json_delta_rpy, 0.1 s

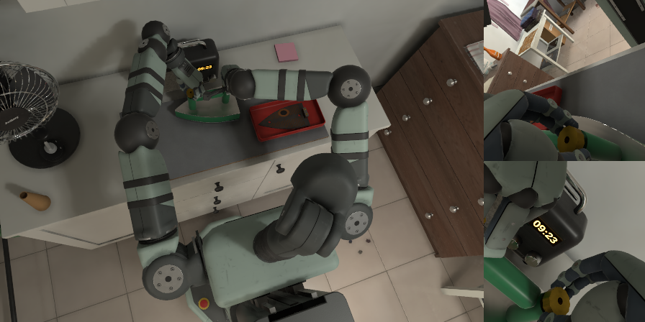R 541 -64 145, 0 -1 -100, 99 -16 0, 20, tips 12 23 104, 20 56 105, 5 56 104, -8 35 48. L 550 48 144, -1 -1 -100, 72 70 -1, 19, tips 14 -24 104, 21 -56 105, 5 -56 105, -8 -35 48. Base. Camera 41 135 1016, 28 -18 -94, -30 -95 10

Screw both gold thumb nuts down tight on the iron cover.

{"right": {"grip": 0.06, "thumb": {"thumb_x": 0.8, "thumb_y": 0.7, "thumb_z": -1.0}, "middle": {"middle_x": 0.0, "middle_y": -1.2, "middle_z": -1.0}, "ring": {"ring_x": 0.0, "ring_y": 1.2, "ring_z": -1.1}}, "left": {"grip": 0.06}}
